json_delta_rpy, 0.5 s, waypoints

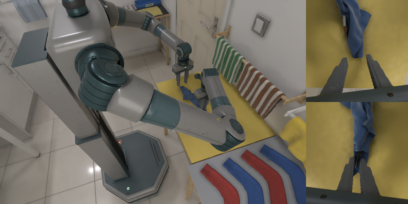R 528 -61 802, 0 0 -100, 100 6 0, 14. L 496 175 812, 0 0 -100, -99 -15 0, 46. Base. Camera 132 -585 1641, 12 63 -77, 95 -30 -9

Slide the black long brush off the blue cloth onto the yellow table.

{"right": {"position": {"x": -0.1, "y": 0.6, "z": -4.1}}, "left": {"position": {"x": 0.0, "y": 0.2, "z": 0.1}}}
